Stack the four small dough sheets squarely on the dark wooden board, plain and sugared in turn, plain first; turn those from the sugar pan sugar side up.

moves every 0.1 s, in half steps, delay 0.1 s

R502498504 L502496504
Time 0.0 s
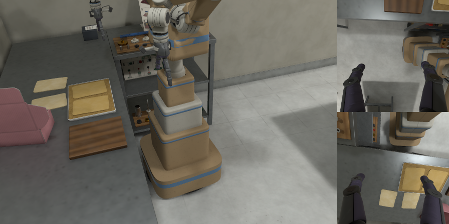C537 R397658655500600500534500406126t500426646i500574647e413573707 L488650517500600500466500594126t500575646i500426647e542568528

B500502505
L501498501 B500507519
B499514536
R504496496 B499521550
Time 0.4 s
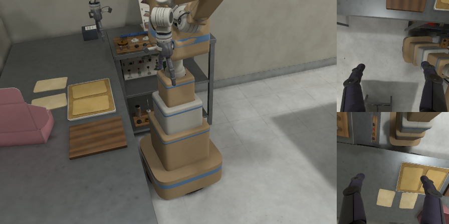C537 R397659651500600500538500407126t500426646i500574647e411573704 L493650515501600500462500593126t500575646i500426647e545568528

B499525559
B498526563
B498524560
B499521552
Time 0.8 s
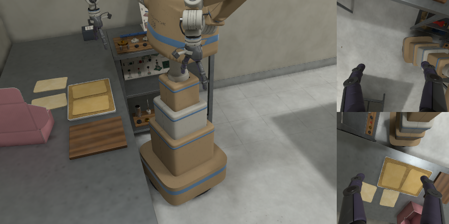C537 R403658621500600501553500415126t500426646i500574647e407573679 L521651506500600501447500585126t500575646i500426647e568568528

L498494509 B499515539
B499508522
B501504512
B503506517
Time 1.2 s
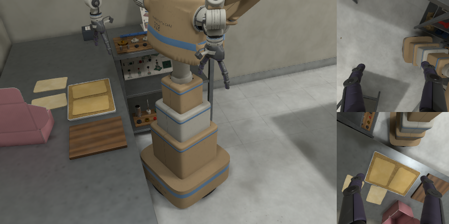C537 R408658607500600500562500421126t500426646i500574647e406573662 L537650504500600500438500579126t500575646i500426647e584568531

B505512532
B507518548
B508522559
B509523564
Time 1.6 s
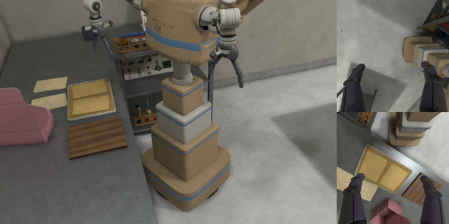C537 R412658590500600500570500429126t500426646i500574647e405573647 L552650502500600500430500571126t500575646i500426647e594568533

B509523562
B508520556
B506515544
B503509526
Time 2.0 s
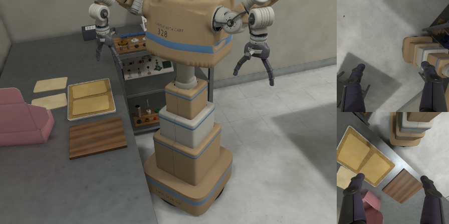C537 R424658564500600501582501442126t500426646i500574647e406573618 L577651502500600501418499558126t500575646i500426647e613568541

B501504510
hold
hold
hold
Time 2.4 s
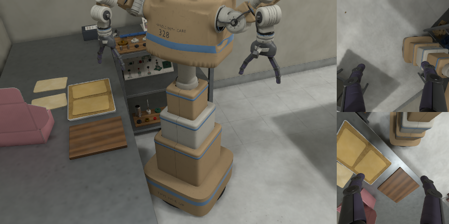C537 R426658560500600500583500445126t500426646i500574647e407573611 L581650503500600500417500555126t500575646i500426647e618568544

hold
hold
hold
hold
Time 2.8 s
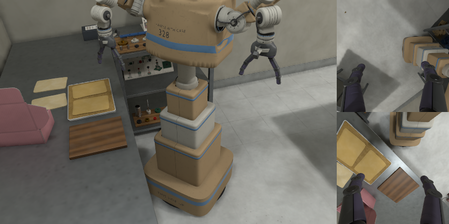C537 R426658560500600500583500445126t500426646i500574647e408573610 L581650503500600501417500555126t500575646i500426647e618568544

R499500504 L499498504
R500510503e487532491 L500510503e500514494
R500526503e477566484 L500526503e500532494
R500542503e475582483 L499538501e500544494
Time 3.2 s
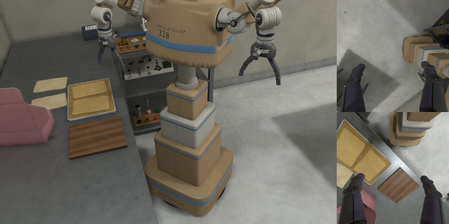C537 R426660560500600500583500445126t500426646i500574647e406576610 L581652503500600500417500555126t500575646i500426647e618569544

R500550503e479586481 L497548503e501550490
R500548503e487574485 L499548504e502548491
R499544504e493558490 L502544504e501546493
R499538504e498544496 L502536504e498542496
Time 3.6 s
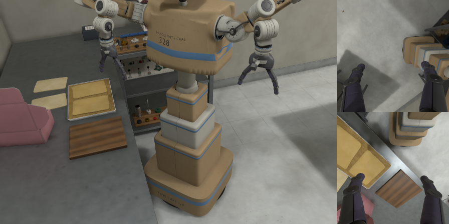C537 R426671560500600500583500445126t500426646i500574647e401593607 L581663503500600501417500555126t500575646i500426647e619580542

R500536503e500538497 L500534503e498542496
R500530503e503536497 L499528504e496538499
R500514503e503524500 L499514504e496526502
hold
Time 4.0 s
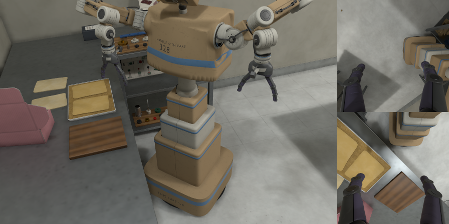C537 R426679560500600500583500445126t500426646i500574647e401602606 L581671503500600501417500555126t500575646i500426647e619589542

hold
hold
hold
hold
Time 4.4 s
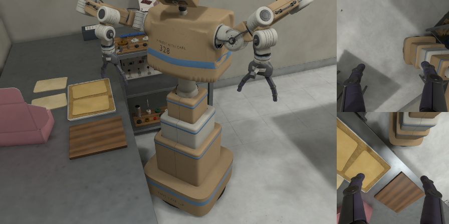C537 R426678560500600500583500445126t500426646i500574647e401603607 L581671503500600500417500555126t500575646i500426647e619590543

hold
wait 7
R485504511500494500500t500502500i500498500e496494510
R471508520500488500500t500512500i500488500e491488524
R464508524499486501500e490488529
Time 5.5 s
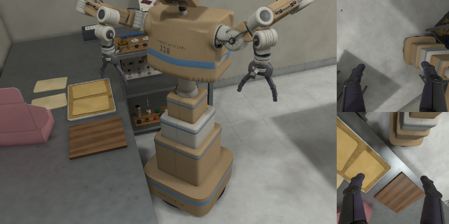C537 R425679561500600501584501446126t500426646i500573647e401602608 L581671503500600500417500555126t500575646i500426647e619590543

R464510524500486503500t500510499i500489499e491488527
R465510520499488501500t500507499i500490499e494490524
R465508520500488500500t500506500i500489500e495488526
R466508523501486501500t500505500i500488500e497488524
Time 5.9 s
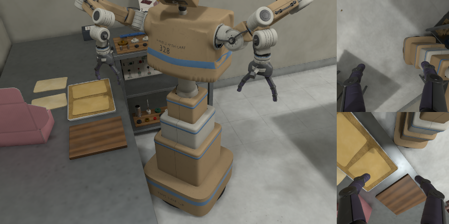C537 R417682565499600500589501455101t500440646i500558647e398600614 L581671503500600500417500555126t500575646i500426647e619590543

R466510523500486503500t500506500i500487498e495490523
R466510523499486501500t500507500i500488494e493496523
R466508523499486501500t500508500i500487487
R466510523500488503500t500508499i500488486
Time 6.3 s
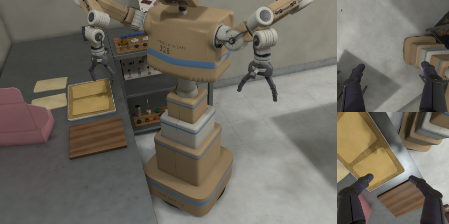C537 R410684570498600500594502465078t500448646i500542644e397598620 L581671503500600500417500555126t500575646i500426647e619590543

R466510523501488501500t500508496i500489490
R467510521501486501500t500508493i500490496
R464510521499486501500t500509490i500490499
R466510523499486501500t500512488i500495500
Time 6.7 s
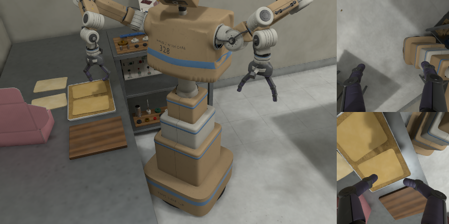C537 R402687574497600500597503475053t500458642i500528631e394599625 L581671503500600500417500555126t500575646i500426647e619590543

R467508521500486503500t500510491i500495500
R467508521500488503500t500508495
R464510521500486503500t500506499
R464510521500486503500t500505500
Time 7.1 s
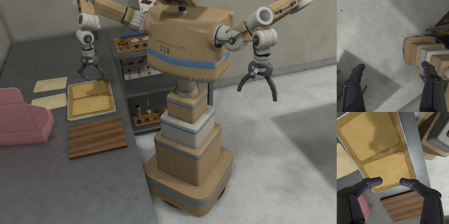C537 R395689578496600500599504485033t500471630i500521631e391602630 L581671503500600500417500555126t500575646i500426647e619590543

R467508521500488503500t500504500
R466508523500488503500t500505499i500496498
R466510523500486500500t500503500i500500499
R467510521500486500500t500503499i500495498
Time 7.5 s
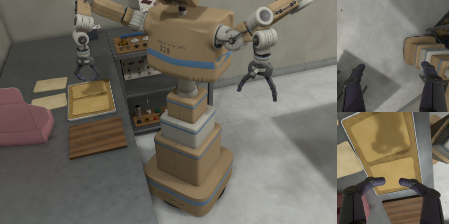C537 R387692583494600499600506495025t500477630i500519631e389604634 L581671503500600500417500555126t500575646i500426647e619590543

R467510521500486503500t500501500i500502501
R466510523500486503500
R467508521500488503500
R465508520500488503500
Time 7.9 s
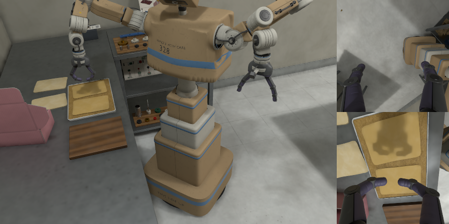C537 R379694587494600499600506506022t500480630i500519630e387607639 L581671503500600500417500555126t500575646i500426647e619590543

R467508521500486503500 L501498501
R467510521499486501500e489524517
R467510521499486501500e489524517
R466510523500486503500
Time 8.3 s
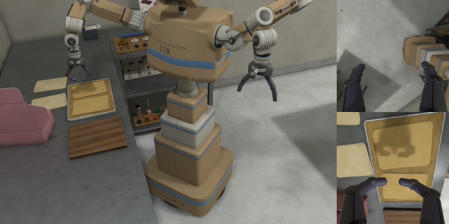C537 R372697591493600498599507516023t500480630i500520631e385611643 L581671503500600500417500555126t500575646i500426647e619590543

R467508521500486503500
R468508520500488503500
R472508518501490501500
R484504512501494501500
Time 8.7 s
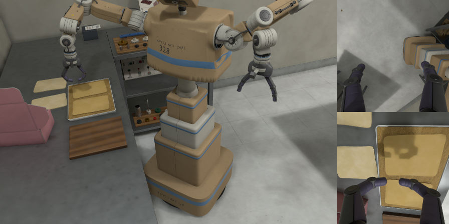C537 R364699596492600497596508526024t500480630i500520631e384614647 L581671503500600500417500555126t500575646i500426647e619590543

hold
hold
hold
hold
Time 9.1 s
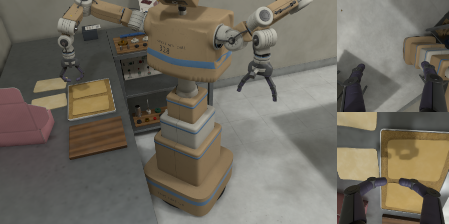C537 R362700597492600498596509528024t500480630i500520631e384614647 L581671503500600500417500555126t500575646i500426647e619590543

hold
R503496503
R503494503
hold
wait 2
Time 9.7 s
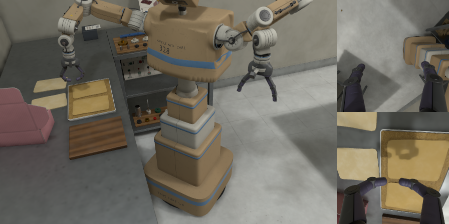C537 R362700597492600498596509528024t500480630i500520631e384614647 L581671503500600500417500555126t500575646i500426647e619590543

R477510493499498501500e494516486
R451522482499498504500e490528472
R431532475497498506500e490534458
R421538471496498507500e492536449
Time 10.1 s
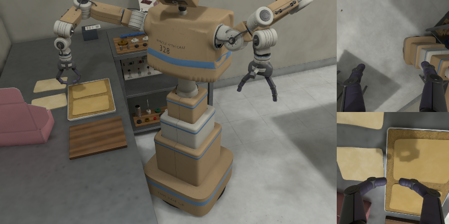C537 R355703595490599497595510529024t500480630i500520631e383617645 L581671503500600500417500555126t500575646i500426647e619590543

R420544472496498510500e492548449
R428550475496500513500e494554454
R453552484496500513500
R477548493495500512500
